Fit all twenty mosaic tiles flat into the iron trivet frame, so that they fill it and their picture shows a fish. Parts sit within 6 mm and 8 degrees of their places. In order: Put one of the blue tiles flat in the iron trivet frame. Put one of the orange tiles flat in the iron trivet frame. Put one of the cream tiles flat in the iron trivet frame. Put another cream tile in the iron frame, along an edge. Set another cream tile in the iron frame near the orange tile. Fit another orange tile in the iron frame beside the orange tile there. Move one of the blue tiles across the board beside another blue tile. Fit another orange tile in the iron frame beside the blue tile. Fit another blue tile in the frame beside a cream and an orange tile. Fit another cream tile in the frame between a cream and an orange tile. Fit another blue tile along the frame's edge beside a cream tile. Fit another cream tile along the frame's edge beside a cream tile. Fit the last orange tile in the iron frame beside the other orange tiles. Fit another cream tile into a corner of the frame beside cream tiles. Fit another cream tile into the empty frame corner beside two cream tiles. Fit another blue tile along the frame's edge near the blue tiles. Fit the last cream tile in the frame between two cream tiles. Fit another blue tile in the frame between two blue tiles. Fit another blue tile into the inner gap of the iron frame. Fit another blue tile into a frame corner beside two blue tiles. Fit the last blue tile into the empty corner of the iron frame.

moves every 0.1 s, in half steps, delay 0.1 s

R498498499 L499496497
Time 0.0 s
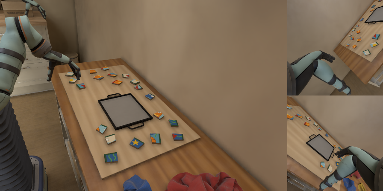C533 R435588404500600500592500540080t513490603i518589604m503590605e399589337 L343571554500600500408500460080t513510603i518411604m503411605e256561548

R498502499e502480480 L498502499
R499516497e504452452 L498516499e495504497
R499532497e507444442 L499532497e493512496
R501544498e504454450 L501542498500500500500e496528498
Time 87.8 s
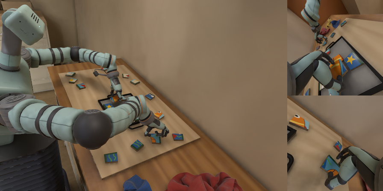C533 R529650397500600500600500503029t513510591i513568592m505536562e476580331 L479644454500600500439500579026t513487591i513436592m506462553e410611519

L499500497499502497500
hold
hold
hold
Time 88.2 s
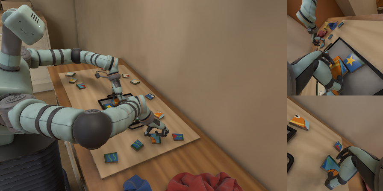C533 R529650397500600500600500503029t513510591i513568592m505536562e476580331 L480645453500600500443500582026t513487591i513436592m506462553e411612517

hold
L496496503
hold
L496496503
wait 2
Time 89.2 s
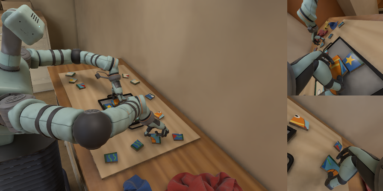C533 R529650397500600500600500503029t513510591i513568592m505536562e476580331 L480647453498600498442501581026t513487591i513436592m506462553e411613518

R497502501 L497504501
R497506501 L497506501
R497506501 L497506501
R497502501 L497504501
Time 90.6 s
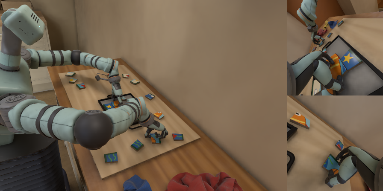C533 R529652397500600500600500503024t514514591i514564592m505536562e477581331 L480649453498600498442501581026t513487591i513436592m506462553e411615518

Rt500504499
Ri501495499m500500497
Rt500505499i501494499m500500497
Rt500506499i501493498
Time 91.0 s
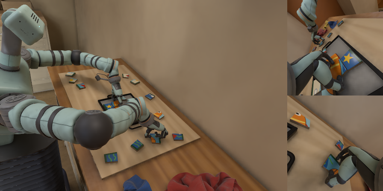C533 R529652397500600500600500503023t514514591i513564591m505536559e477581331 L480649453498600498442501581026t513487591i513436592m506462553e411615518

Rm500500497 L497498501t500495499i501505499
Lt500498500i500502500
Lt500501500i500499500
Rm500500498 Lt499502500i500498500
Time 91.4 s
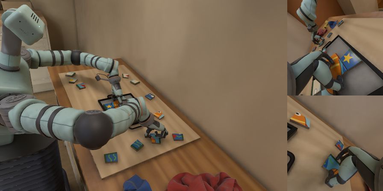C533 R529652397500600500600500503023t514514591i513564591m505537556e477581331 L480649453498600498442501581026t513487591i514436592m506462553e410615518

hold
Lt500501500i500498500m500501504
Rm500501498 L497496501m500502506
L497490501m500501507
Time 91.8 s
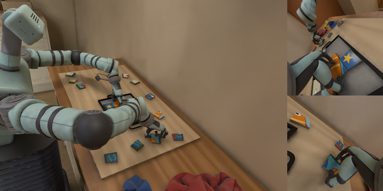C533 R529652397500600500600500503023t514514591i513564591m505537554e477581331 L480649453498600498442501581028t513489591i514434592m506463554e411615518

R497494501 L496482503i499499500m500500505
L492476519m500499504
R496494500 L485472540500498500500t500500499
R496492500 L475470571500496500500
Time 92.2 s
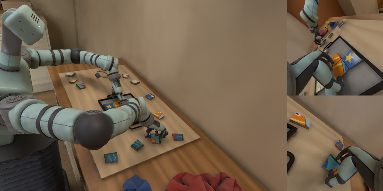C533 R529652397500600500600500503024t514514591i513564591m505538553e477581331 L479646456498600498441501581028t513489591i513433592m506463561e410613519

R497490501 L467470598500494500500
R497486501 L462478611500494500500m500500501
R496482503498498499500 L462486616500494500500
R490476510500490500500 L462490616502492501500
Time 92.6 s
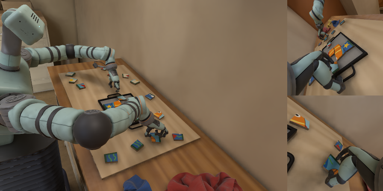C533 R529650397500600500600500504024t514514591i513564591m505538553e477580331 L472641478499600498438501578028t513489590i513432592m506463562e398611529

R480470521500482500500e496484503 L464496617502492501500
R466470536500466500500 L464498617503494499500
R453470552500452500500 L462498616503494499500
R448472558500446500500 L462498616502494501500
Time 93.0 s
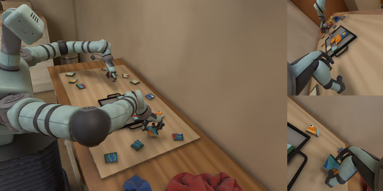C533 R523645404500600500597500524024t514514591i513564591m505538553e475578331 L464640504500600499434501575028t513489590i513432592m506463563e382609537

R447474560500444500500 L462498616500492500500
R446484562500444500500 L462500616502492501500
R446492562500444500500 L463502614502494501500
R446496562501442503500 L465512615503494499500
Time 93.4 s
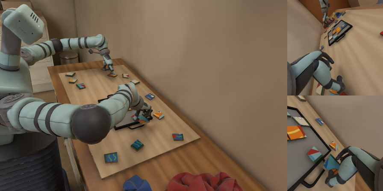C533 R512641417501600499579499562024t514514591i513564591m505538553e476577332 L456641530499600499430501571028t513489590i513432592m506463563e371608541

R446498562501442503500 L466524613503492499500
R446498562502444501500e517500536 L466528609502492501500
R446498562502444501500 L466528600502494501500
R446498562502444501500 L476522573503496499500
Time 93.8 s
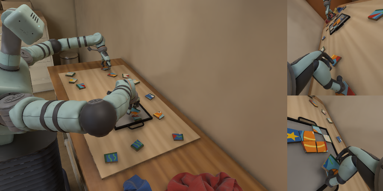C533 R500641431501600500545500589024t514514591i513564591m505538553e479577338 L449646555500600499426501568028t513489590i513432592m506463563e368610542

R444498561502442501500 L485518544
R445498559502442501500 L492508519502498501500
R447496560500444500500
R447496560500444500500 L499496497
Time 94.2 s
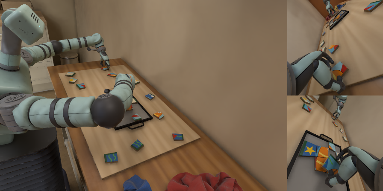C533 R489641445500600500503500600024t514514591i513564591m505538553e483580348 L446650564500600499425501566028t513489590i513432592m506463563e370611541

R445498559502444501500 L499496497502500501500
R448506558502446501500
R453514552500450500500
R464516537500462500500
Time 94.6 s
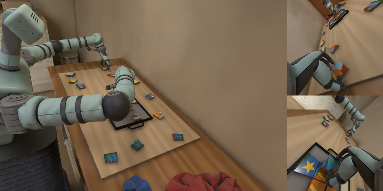C533 R477642459500600500462500593024t514514591i513564591m505538553e487586363 L446650564500600500425500566028t513489590i513432592m506463563e370611541

R476516523502476501500e501522539
R489508508
R496500500501498498500
hold
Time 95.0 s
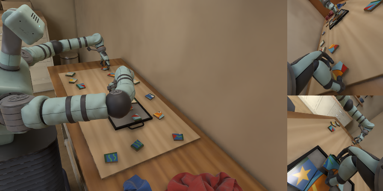C533 R473645463500600500448500586024t514514591i513564591m505538553e487591372 L446650564500600500425500566028t513489590i513432592m506463563e370611541

hold
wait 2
R500496496 L500496496
R501496494 L501496494
L499496493
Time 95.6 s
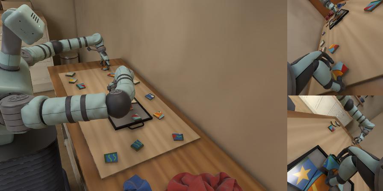C533 R473645463500600500448500586024t514514591i513564591m505538553e487590372 L446650564500600500425500566028t513489590i513432592m506463563e370611541

hold
hold
R499502497499498502500
R499508497
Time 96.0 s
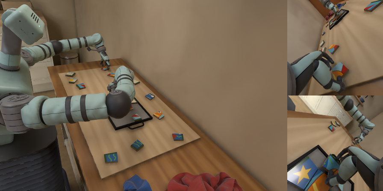C533 R473645463500600500448500585024t514514591i513564591m505538553e487590372 L446650563500600500425500566028t513489590i513432592m506463563e370611541

R499508497500498500500
R499504497
R499502497 L499504497
R499504497 L497514496e508504498
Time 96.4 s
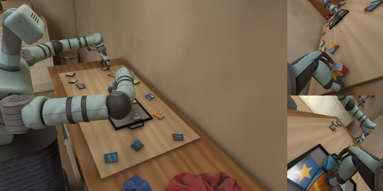C533 R473647463500600500447500585024t514514591i513564591m505538553e487592372 L446650563500600500425500566028t513489590i513432592m506463563e370611541

R499506497 L497514496
R499504497 L499506497
hold
hold
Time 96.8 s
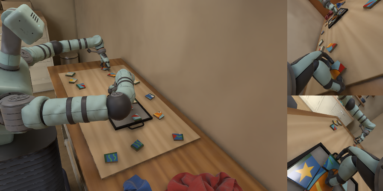C533 R474649463500600500447500585024t514514591i513564591m505538553e487593373 L446653563500600500425500566028t513489590i513432592m506463563e370612541

L497496496t500498500i501503500
Lt500495500i501505500
hold
Li500505500
Lt500501500i500501499
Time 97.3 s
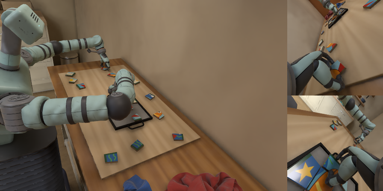C533 R474649463500600500447500585024t514514591i513564591m505538553e487593373 L446653563500600500425500566023t513486591i514436592m506463563e370612541

Lt500499500i500504499m500500499
Lt500496499i501506498m500500497
Lt500494499
Lt501493499i501507498m500500497
Lm500500497
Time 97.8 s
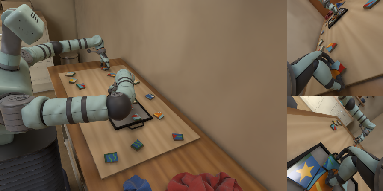C533 R474649463500600500447500585024t514514591i513564591m505538553e487593373 L446653563500600500425500566023t513486590i514438591m506463560e370612541

hold
Lm500500497
hold
Rt500505499i501495499
Rt500502500i500498500 Lm500500498
Rt500499500i500501500
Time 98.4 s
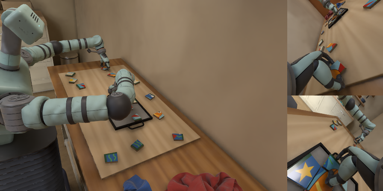C533 R474649463500600500447500585024t514514591i513564591m505538553e487593373 L446653563500600500425500566022t514485591i514438591m506463556e370612541

R499490497t499498500i500502500
R500482496t500498500 L499492497m500499498
R510476485500502500500t500499500i500502500m500499504 L499488497
R526472473500504500500m500498506 L498486495
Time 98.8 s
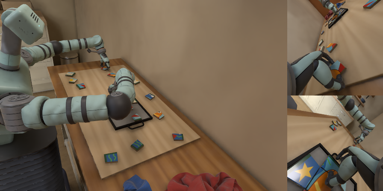C533 R474647463500600500447500585026t513513591i513565592m505538553e487592372 L446653564500600500425500566022t514485591i514438591m506463554e370612541

R550472454500506500500m500498506 L498482495
R571472436500508500500m500500505 L498476495
R580476428500510500500m500501504 L505472482500496500500
R581484426500512500500m500501503e496500448 L513470464500490500500
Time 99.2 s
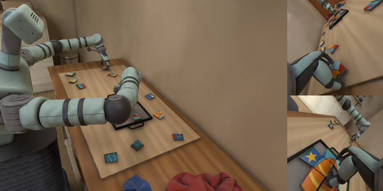C533 R484642454500600500451500587026t514512591i513566592m505535559e487591363 L446650563500600500425500566023t514485591i514438591m506462553e370610541

R583492427500512500500e494498456 L525470438500482500500
R583496427500510500500 L533470415500476500500
R581496426498510499500 L537468404498472499500
R581498426498512499500 L541472399498470499500
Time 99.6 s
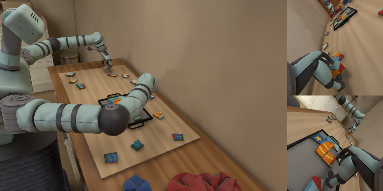C533 R503640438499600500458499591026t514512591i513566592m505536562e486591351 L451644551499600500417499556023t514485591i514438591m506462553e365608542

R582498429501512498500 L543482400501472498500
R582498429501510498500 L541492399501472498500
R582494429498510499500e501526498 L539496398498472499500t499493498
R582492429498512499500e508536511 L541496399498472499500
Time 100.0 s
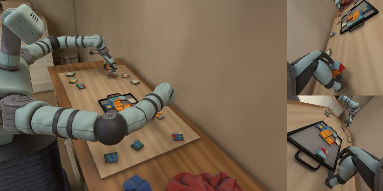C533 R522640422499600501466499594026t514512591i513566592m505536562e485593345 L461641529499600501407499536023t514485591i514438591m506462553e367605542

R579490431499510497500e507536520 L540496401498470499500
R571488436499510497500e511530531 L540496401498470499500
R551490453498508499500e511522538 L538496400498472499500
R530494471e507516533 L538498400498472499500
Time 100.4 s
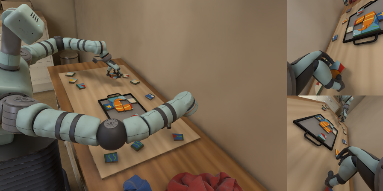C533 R540638407500600501474499596026t514512591i513566592m505536562e486600347 L470641507500600501401499515023t513485591i514437592m506462553e379603539

R511494488498502499500 L539496403498470499500
L539496403500470500500
R497496501 L539496403500470500500
L538496402498472499500
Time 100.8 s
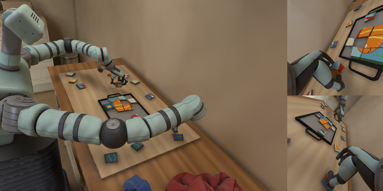C533 R544638403500600500476500597026t514512591i513566592m505536562e487601350 L480641485499600500400499493023t513485591i514437592m506462553e398602530

L538496402499472497500
L539496403501470498500
L539498403500470500500
L539502403498472499500
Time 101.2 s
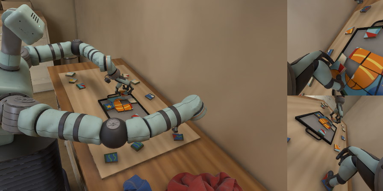C533 R544638403500600500476500597026t514512591i513566592m505536562e487601351 L489641463499600501404500471023t513485591i514437592m506462553e416598512

L537510406499472497500
L533520415498474499500
L523520437498482499500
L512516461499488497500
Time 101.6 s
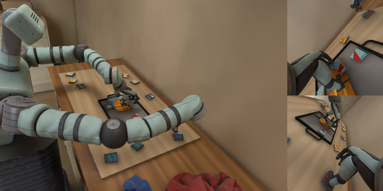C533 R544638403500600500476500597026t514512591i513566592m505536562e487601351 L498644443499600500412499452023t513485591i514437592m506462553e428597488

L504508484
hold
hold
hold
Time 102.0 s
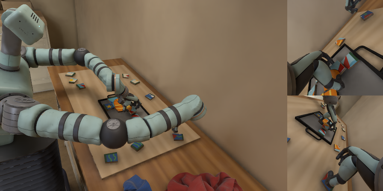C533 R544638403500600500476500597026t514512591i513566592m505536562e487601351 L500646437500600500415500447023t513485591i514437592m506462553e430598481

hold
hold
R493496501 L496498503
R492496502 L495498504
hold
